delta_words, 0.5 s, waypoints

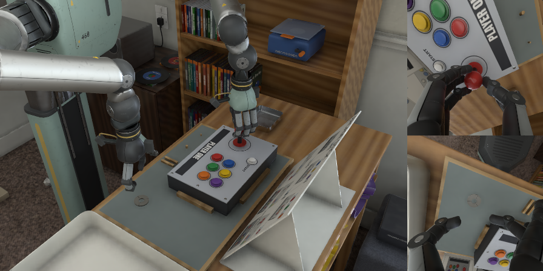R -194 719 781, 1 100 3, 18 -3 98, 48, tips 0 -34 129, 23 102 129, 0 32 131, -23 98 133. L 94 694 963, 1 100 0, -33 0 94, 29, tips 0 21 144, 23 -14 144, 0 -26 147, -23 -12 144. Base. Camera 819, -1 60 80, 100 2 0

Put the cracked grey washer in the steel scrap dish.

R right 0 open 1t500500500i500500500m500500500r500505495 L right 2 near 2 cw 63 close 14t500495498i500498501m500509499r500497501 B500500500
